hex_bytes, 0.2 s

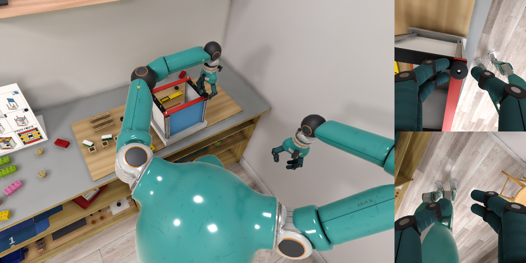R 399 736 432, 0 100 3, 93 1 -38, 31, tips 0 -25 145, 12 23 147, -12 23 147. L 102 740 797, 0 100 0, 67 0 -75, 31, tips 0 25 145, 12 -24 147, -12 -23 147. Base. Camera 1001, 6 79 61, 100 -8 0

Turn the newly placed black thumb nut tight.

800800800800800800C21800800800800800800800800800800800800800800800D3B80079880080086A801800868801800800800
